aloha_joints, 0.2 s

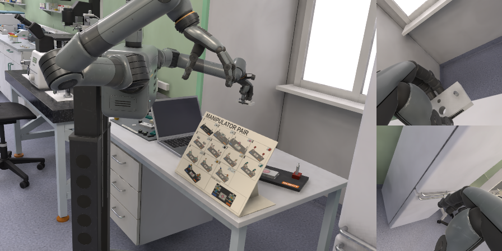R joints 109 142 -75 113 -73 88 -173, 335 -448 531, 0 1 -100, 98 -19 0, 96, tips 17 -13 122, 29 106 123, 6 107 125, -18 107 121. L joints 20 85 -28 94 49 -72 80, 560 593 229, -1 0 -100, -51 -86 0, 39, tips 17 -19 124, 26 -74 125, 6 -74 125, -14 -42 56. Torso joints 680. Base. Camera 327 -1433 715, -3 95 -31, 100 6 7
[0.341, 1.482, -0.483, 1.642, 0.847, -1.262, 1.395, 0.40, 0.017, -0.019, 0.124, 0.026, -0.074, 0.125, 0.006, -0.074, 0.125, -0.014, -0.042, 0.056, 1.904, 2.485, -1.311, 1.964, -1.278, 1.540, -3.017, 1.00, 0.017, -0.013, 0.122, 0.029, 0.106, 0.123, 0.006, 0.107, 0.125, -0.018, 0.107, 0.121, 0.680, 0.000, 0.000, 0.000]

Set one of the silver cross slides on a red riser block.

[0.338, 1.486, -0.480, 1.647, 0.847, -1.262, 1.398, 0.25, 0.019, -0.039, 0.120, 0.025, -0.064, 0.123, 0.006, -0.064, 0.122, -0.013, -0.042, 0.057, 1.905, 2.487, -1.311, 1.964, -1.278, 1.540, -3.018, 1.00, 0.017, -0.013, 0.122, 0.029, 0.106, 0.124, 0.006, 0.107, 0.125, -0.018, 0.107, 0.121, 0.680, 0.000, 0.000, -0.127]
